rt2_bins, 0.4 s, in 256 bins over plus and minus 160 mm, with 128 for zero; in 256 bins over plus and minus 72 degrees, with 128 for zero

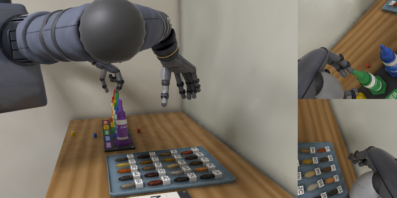R 404 -315 237, 0 0 -100, 96 30 0, 96, tips 15 -12 123, 21 106 124, 4 106 125, -13 107 122, -28 104 102. L 524 228 198, 2 -2 -100, -74 67 -3, 30, tips 15 -25 124, 24 -69 126, 6 -69 126, -10 -40 66, -21 -39 60. Base. Camera -173 -949 395, 60 78 -18, 79 -61 -5

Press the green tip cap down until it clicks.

0 128 128 128 128 128 128 0 128 128 128 128 128 128 128 128 128 128 128 128 128 128 128 105 126 143 128 128 137 168 128 128 128 127 130 128 128 128 128 128 128 128 128 128 128 128 128 128
